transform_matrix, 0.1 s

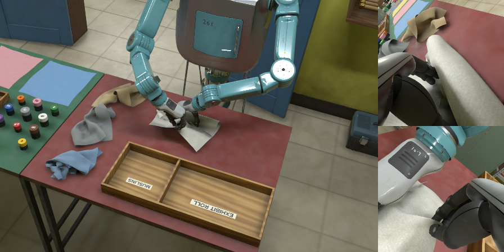R 503 -52 846, -11 1 -99, 6 100 0, 0, tips 16 43 122, 21 57 125, 4 56 124. L 407 -41 779, 0 0 -100, 10 99 0, 96, tips 16 7 123, 21 -105 124, 4 -105 125. Base. Camera 1647 282 2025, -69 -17 -70, -29 95 6
right matrix: -0.992 0.059 -0.111 0.503 0.059 0.998 0.005 -0.052 0.111 -0.002 -0.994 0.846; gripper: 0.000; thumb: 0.016 0.043 0.122; index: 0.021 0.057 0.125; middle: 0.004 0.056 0.124
left matrix: -0.995 0.100 -0.005 0.407 0.100 0.995 -0.002 -0.041 0.005 -0.003 -1.000 0.779; gripper: 0.096; thumb: 0.016 0.007 0.123; index: 0.021 -0.105 0.124; middle: 0.004 -0.105 0.125
base: 0.000 0.000 0.000

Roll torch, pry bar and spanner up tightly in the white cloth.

right matrix: -0.991 0.059 -0.122 0.493 0.060 0.998 0.000 -0.052 0.122 -0.007 -0.993 0.854; thumb: 0.017 0.056 0.116; index: 0.020 0.046 0.121; middle: 0.004 0.052 0.122
left matrix: -0.995 0.101 -0.004 0.407 0.101 0.995 0.000 -0.041 0.004 0.000 -1.000 0.779; thumb: 0.017 0.006 0.124; index: 0.023 -0.105 0.124; middle: 0.004 -0.104 0.125
